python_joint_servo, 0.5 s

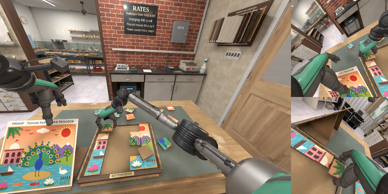R joints 70 16 -52 66 77 -75 -40, 596 -1 53, -1 0 -100, 24 97 0, 52, tips 15 14 124, 24 81 125, 7 80 125, -10 42 57, -21 41 52. L joints 97 49 -65 113 67 -95 58, 514 148 249, -1 0 -100, -100 0 1, 94, tips 15 8 124, 23 -102 125, 7 -101 125, -10 -40 66, -21 -39 59. Torso joints 236. Base. Camera 148 -34 466, 82 -34 -47, -36 -93 5
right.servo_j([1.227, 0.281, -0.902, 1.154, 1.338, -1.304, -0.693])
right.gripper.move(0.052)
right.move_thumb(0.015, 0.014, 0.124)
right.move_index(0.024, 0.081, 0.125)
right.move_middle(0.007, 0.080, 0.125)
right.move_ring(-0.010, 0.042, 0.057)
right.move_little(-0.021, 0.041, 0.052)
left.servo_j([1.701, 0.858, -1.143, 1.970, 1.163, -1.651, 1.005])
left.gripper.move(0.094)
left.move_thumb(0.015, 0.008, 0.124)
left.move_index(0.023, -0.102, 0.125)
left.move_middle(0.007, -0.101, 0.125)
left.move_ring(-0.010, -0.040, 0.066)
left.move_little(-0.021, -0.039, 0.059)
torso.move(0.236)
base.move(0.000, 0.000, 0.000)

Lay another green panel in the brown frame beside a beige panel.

right.servo_j([1.211, 0.268, -0.915, 1.125, 1.326, -1.288, -0.737])
right.gripper.move(0.037)
right.move_thumb(0.015, 0.022, 0.123)
right.move_index(0.023, 0.077, 0.125)
right.move_middle(0.007, 0.076, 0.124)
right.move_ring(-0.010, 0.042, 0.056)
left.move_index(0.023, -0.101, 0.125)
left.move_middle(0.007, -0.101, 0.126)
left.move_ring(-0.010, -0.040, 0.065)
